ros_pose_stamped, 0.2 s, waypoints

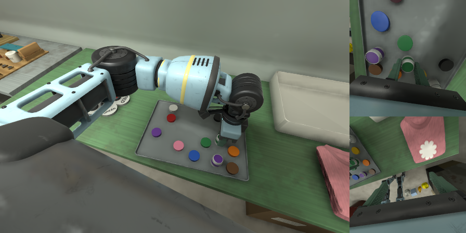R 394 -303 1083, 0 0 -100, 0 -100 0, 110. L 468 -12 884, 0 1 -100, 99 16 0, 33. Base. Head 25 52. Camera 178 32 1315, 56 26 -78, 42 -91 0
right_pose: {position: {x: 0.3941, y: -0.3031, z: 1.0832}, orientation: {x: -1.000, y: 0.000, z: 0.000, w: 0.000}}
right_gripper: {position: 0.1100}
left_pose: {position: {x: 0.4678, y: -0.0124, z: 0.8844}, orientation: {x: -0.647, y: -0.763, z: 0.000, w: 0.004}}
left_gripper: {position: 0.0331}
base: {forward: 0.0000, left: 0.0000, turn_left: 0.000}
head: {pan: 0.435, tilt: 0.902}

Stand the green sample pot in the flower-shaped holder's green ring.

right_pose: {position: {x: 0.3943, y: -0.3028, z: 1.0831}, orientation: {x: -1.000, y: 0.000, z: 0.000, w: 0.000}}
left_pose: {position: {x: 0.4679, y: -0.0123, z: 0.8860}, orientation: {x: -0.646, y: -0.763, z: 0.000, w: 0.003}}
left_gripper: {position: 0.0287}
